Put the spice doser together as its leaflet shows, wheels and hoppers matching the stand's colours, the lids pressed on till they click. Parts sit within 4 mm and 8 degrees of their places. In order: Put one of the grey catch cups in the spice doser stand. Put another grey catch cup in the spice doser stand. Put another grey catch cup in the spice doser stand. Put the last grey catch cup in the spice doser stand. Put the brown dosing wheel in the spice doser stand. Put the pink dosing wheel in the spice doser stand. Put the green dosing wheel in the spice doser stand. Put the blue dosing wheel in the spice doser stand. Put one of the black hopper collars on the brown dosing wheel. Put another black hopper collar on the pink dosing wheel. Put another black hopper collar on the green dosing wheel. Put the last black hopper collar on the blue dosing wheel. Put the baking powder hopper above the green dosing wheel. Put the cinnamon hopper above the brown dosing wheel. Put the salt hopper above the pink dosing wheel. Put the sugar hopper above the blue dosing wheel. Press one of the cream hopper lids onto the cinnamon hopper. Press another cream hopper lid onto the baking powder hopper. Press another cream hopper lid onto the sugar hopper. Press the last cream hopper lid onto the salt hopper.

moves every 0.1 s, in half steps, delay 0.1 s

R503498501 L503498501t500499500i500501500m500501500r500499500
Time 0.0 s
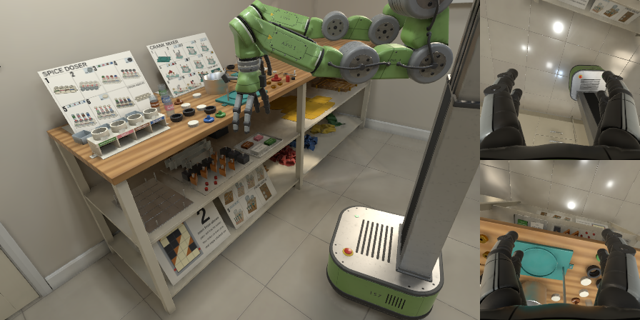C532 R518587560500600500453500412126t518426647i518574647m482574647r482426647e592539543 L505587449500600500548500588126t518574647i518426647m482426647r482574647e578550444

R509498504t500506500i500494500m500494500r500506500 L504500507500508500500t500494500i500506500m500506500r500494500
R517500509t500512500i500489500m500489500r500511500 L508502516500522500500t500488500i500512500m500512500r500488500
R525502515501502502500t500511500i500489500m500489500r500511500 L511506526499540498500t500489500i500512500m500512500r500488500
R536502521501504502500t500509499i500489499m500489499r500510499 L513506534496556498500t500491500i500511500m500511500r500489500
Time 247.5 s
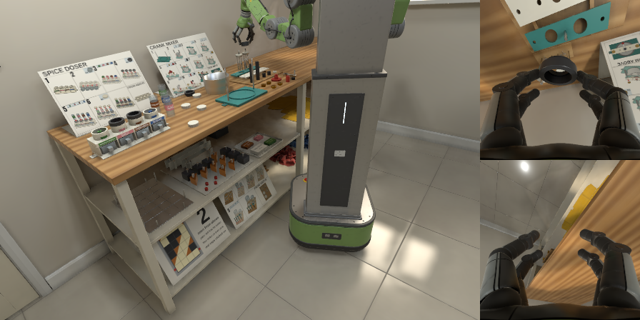C532 R661579712503598519401500516062t519461647i518539646m482539647r482461647e660549629 L497571706482594530414499449051t518530645i518463648m482457647r482543647e542548627

B458517568
B463515561
B471512549
B481509532
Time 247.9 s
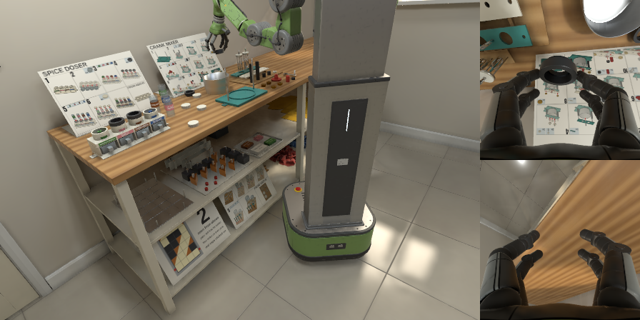C532 R621578702500598519400500497062t519461647i518539646m482539647r482461647e637549622 L461571664477594526426500433051t518530645i518463648m482457647r482543647e522548597

B492505516
B496506512
B493513523
B487523541
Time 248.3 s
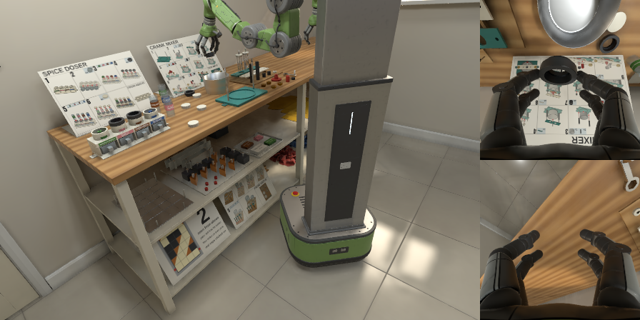C532 R608578698498598519400500490062t519461647i518539646m482539647r482461647e629549620 L451570650475594524430500428051t518530645i518463648m482457647r482543647e516548587

B481532556
B477538567
B475541572
B475541572
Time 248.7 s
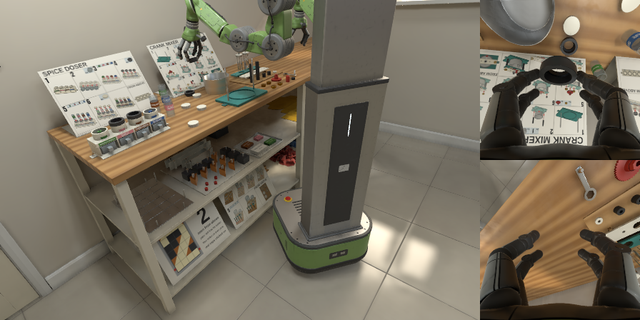C532 R575579691495598518403500476062t519461647i518539646m482539647r482461647e607549614 L427571620472594520441499419051t518530645i518463648m482457647r482543647e499548566

B477537566
B482531555
B487522540
B493513523
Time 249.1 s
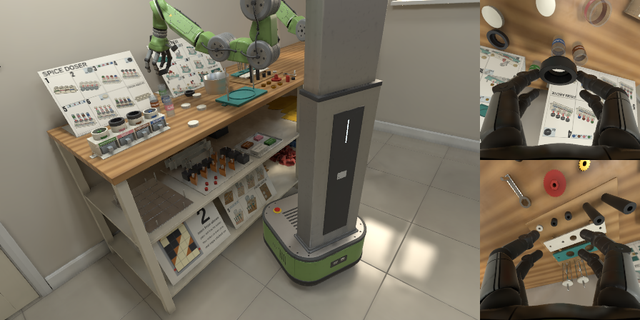C532 R533578672493598517409500458062t519461647i518539646m482539647r482461647e579549604 L400571575469594515457500410051t518530645i518463648m482457647r482543647e483548537

B497507512
B501511516
B502521532
B503532549
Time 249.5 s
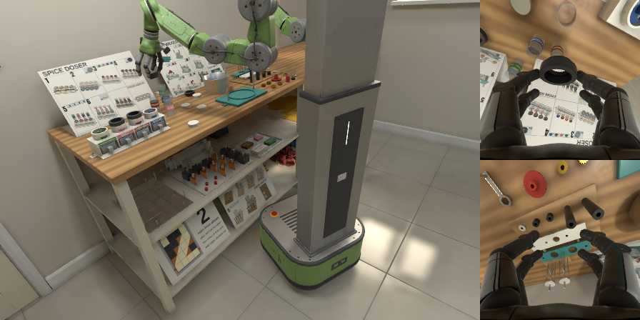C532 R523579667491598516412500453062t519461647i518539646m482539647r482461647e571549601 L395570563467594513462500407051t518530645i518463648m482457647r482543647e478548528

B502542561
B502548569
B502549572
B502546569
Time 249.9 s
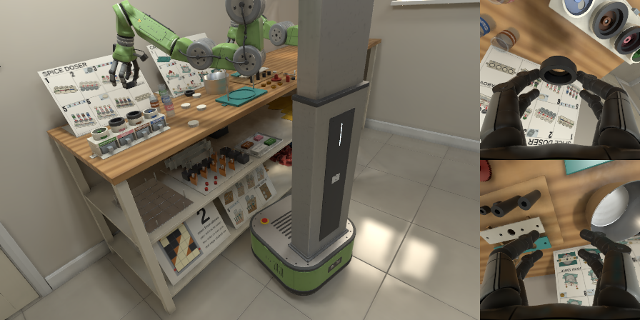C532 R484579650489598515420500440062t519461647i518539646m482539647r482461647e543549593 L375571527466594507478500402051t518530645i518463648m482457647r482543647e463548506

B502541561
B502533549
B501522534
B500510517
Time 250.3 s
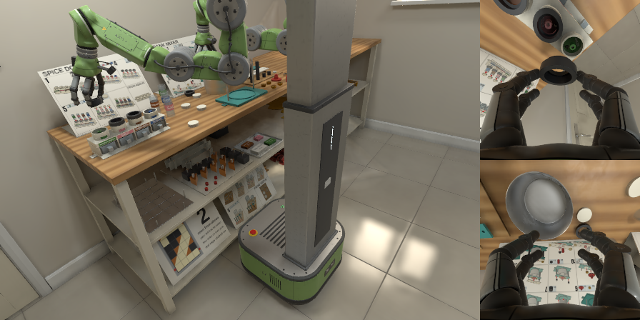C532 R447578624486598513432500427062t519461647i518539646m482539647r482461647e516549579 L361571484465594502495500400051t518530645i518463648m482457647r482543647e452548480

hold
hold
hold
hold
